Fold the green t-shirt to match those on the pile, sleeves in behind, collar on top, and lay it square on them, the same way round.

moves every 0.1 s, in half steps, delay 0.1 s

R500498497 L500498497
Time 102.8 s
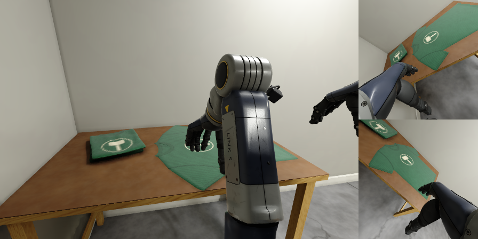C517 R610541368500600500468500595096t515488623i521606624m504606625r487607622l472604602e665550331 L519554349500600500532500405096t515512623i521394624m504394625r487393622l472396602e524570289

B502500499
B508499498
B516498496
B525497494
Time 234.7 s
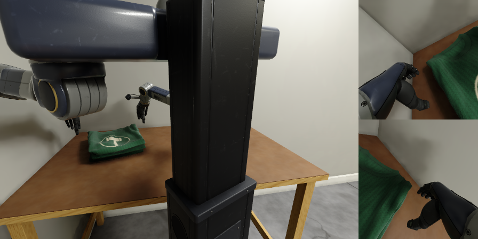C517 R434578515500600501453499588082t515498624i521595626m504595625r488596622l473595607e516550459 L354578471499600501548501412081t515502624i521405626m504405625r488405622l473407608e377505372

R512468480501500502500m500502500 L514468479t500502500m500498500
R512470480501500502500t500497500i500503500m500503500r500503500l500503499 L515468480501500502500t500503500i500497500m500497500r500497500l499495498
R513470477501500502500i500502500l500501500 L516470478
R513470475503500500500t500497500i500502500m500503500r500503500l500502499 L517470476503500500500t500502500i500498500m500497500r500498500l500498499
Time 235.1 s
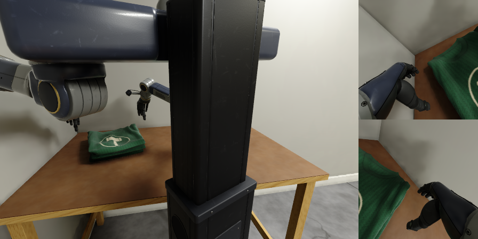C517 R437571511498600503453497588088t515495624i521599625m504598625r488599622l472599605e518551459 L357571467498600502548503412088t515505624i521401625m504402625r488401622l472401605e376497367

R516472472503500500500i500501500e512498503 L517472474503500500500r500498500
R516474472t500498500i500502500m500502500r500502500l500502499 L519472472503500500500t500502500i500498500m500498500r500497500l500498499
R517476469501500502500 L521474471501500502500r500498500
R515478468m500501500 L521476471501500502500
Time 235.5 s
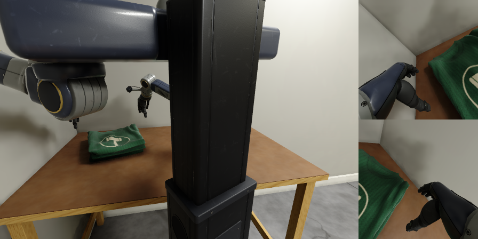C517 R440566505497600505453495588093t515492624i521601625m504600625r488601622l472599605e521551459 L360566462497600505548505412093t515507624i521399625m504400626r488399622l472399604e375491360

R512486480503500500500 L514486482e491512479
L505494493e486542485
L502500499e487554493
L501500502500500500500e489554493
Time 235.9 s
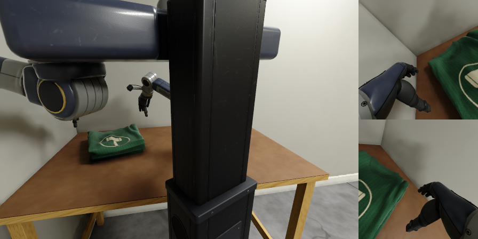C517 R441564503497600506453493588093t515492624i521601625m504601625r488601622l472600604e522552459 L362564459497600505548506412093t515507624i521399625m504399626r488399622l472399604e372497356

R505492491t500499500i500501500m500502500r500502500l500501499 L508494491t500501500i500499500m500498500r500499500l500499500e490546485
R513482475501500502500 L517482474501500502500e492524473
R519476462t501499500i500502500m500502500r500502500l500502499 L526476465504500502500t500502500i500499500m500498500r500498500l500498499e494498464
R522476457503500500500 L528476461504500502500l500498499e497486467
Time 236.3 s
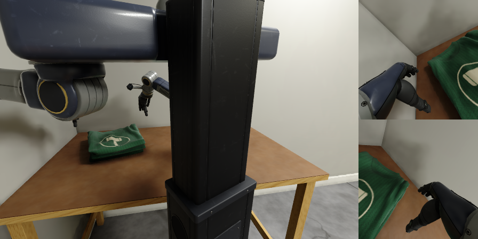C517 R443561498497600507453493588096t515491624i521603625m504602625r487603622l473599605e523553458 L365561455497600506548507412096t515509624i521398625m504398626r487397622l472400604e371501350

R524478456504500502500t500498500i500501500m500502500r500502500l499504498 L528476461t500502500i500499500m500498500r500498500l500497499e499482466
R524478456 L529478459503500500500t500501500e500482464
R523480454501500502500i500502499m500502500l500502499 L531480458504500502500t500502500i500498500m500498500r500498500
R523480452503500500500t500499500 L531478455
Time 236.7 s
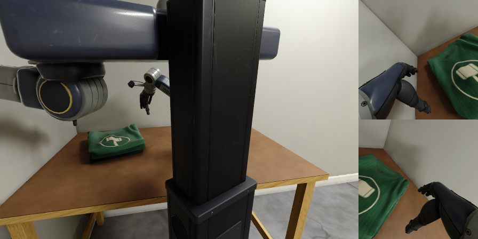C517 R448556489495599509453490588096t515490624i521603625m504604625r487605622l472603603e525555457 L370556447495599509548511413096t515511623i521397625m504396626r487395622l473398604e371497341

R526480449503500500500t500499499i500502499m500501500r500501500 L534480453501500502500t500501500i500497499m500498500l499497499e500502462
R528480448503500500500t500499500m500501500 L536480452501500502500r500499500e501500456
R527482446501500502500t500499500i500502500m500501500r500502500 L535482450503500500500t500501500
R527484443502498503500m500501500 L536484449504500502500e503512452
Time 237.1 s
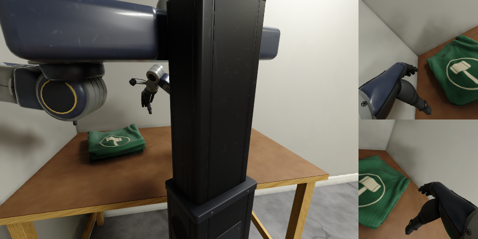C517 R453552477494599512453487587096t515489623i521605624m504606625r487606622l472604602e526557456 L378552436494599511547513413096t515511623i522394624m504394626r487394622l472396602e371496331

R523488454 L529488459e500528464
R512494480502500499500 L515494480
hold
R501500502
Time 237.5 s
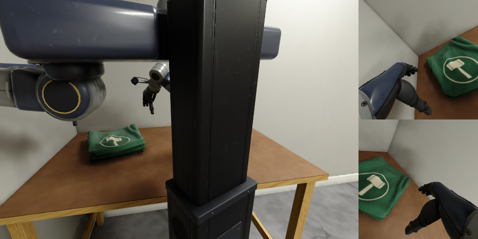C517 R456551472493599513453485587096t515488623i521606624m504606625r487607622l472604602e527558455 L381551431493599513547514413096t515512623i522394624m504394626r487393622l472396602e371500326

hold
hold
hold
R502498496
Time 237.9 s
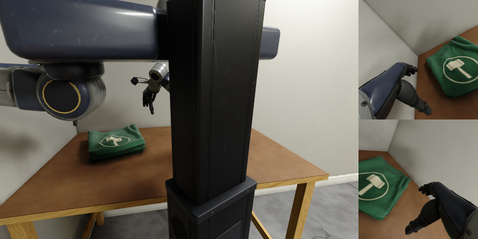C517 R456551472494599513453486587096t515488623i521606624m504606625r487607622l472604602e527558455 L381551431493599512547514413096t515512623i522394624m504394626r487393622l472396602e371500326

hold
hold
hold
hold
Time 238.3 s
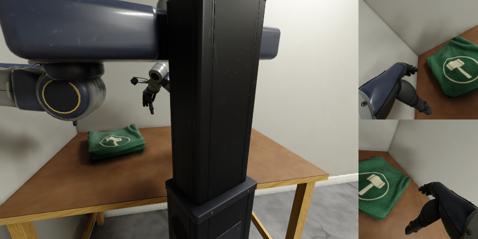C517 R456551471494599513453486587096t515488623i521606624m504606625r487607622l472604602e526558455 L381551431493599512547514413096t515512623i522394624m504394626r487393622l472396602e371500326

hold
hold
hold
hold
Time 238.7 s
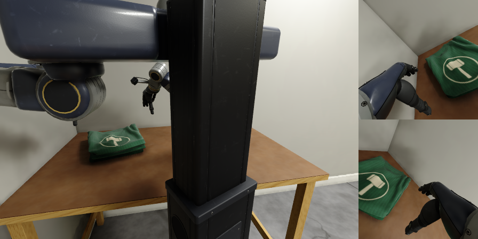C517 R456551471494599513453486587096t515488623i521606624m504606625r487607622l472604602e526558455 L381551431493599512547514413096t515512623i522394624m504394626r487393622l472396602e371500326

done
